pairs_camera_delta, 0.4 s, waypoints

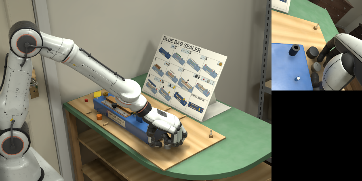R 124 222 1679, 8 89 44, 100 -6 -4, 21, tips 24 37 155, 24 96 157, 9 62 105, -14 57 94, -30 56 85. Base. Camera 960, -5 -90 -44

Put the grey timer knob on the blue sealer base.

position x=+0 y=+3 z=+1 rotation rx=+0.1 ry=+0.0 rz=+0.5 thumb thumb_x=+0 thumb_y=+0 thumb_z=+0 index index_x=+0 index_y=+0 index_z=+0 middle middle_x=+0 middle_y=+0 middle_z=-1 ring ring_x=+0 ring_y=+0 ring_z=+0 little little_x=+0 little_y=+0 little_z=+0 | base forward=+0 left=+0 turn_left=+0.0
